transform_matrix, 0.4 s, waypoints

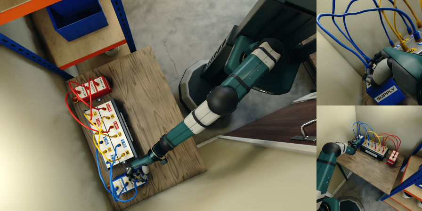R 794 -269 124, 95 25 -18, 26 -96 5, 0, tips 18 36 105, 19 58 108, 7 45 63. Base. Camera 522 -269 1032, -11 -6 -99, -42 91 -1
matrix: 0.165 0.259 0.952 0.794 0.094 -0.965 0.246 -0.269 0.982 0.048 -0.184 0.124; gripper: 0.000; thumb: 0.018 0.036 0.105; index: 0.019 0.058 0.108; middle: 0.007 0.045 0.063
base: 0.000 0.000 0.000

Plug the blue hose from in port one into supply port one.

matrix: 0.171 0.270 0.948 0.789 0.089 -0.962 0.258 -0.268 0.981 0.040 -0.189 0.116; thumb: 0.022 0.058 0.091; index: 0.024 0.034 0.089; middle: 0.007 0.044 0.064
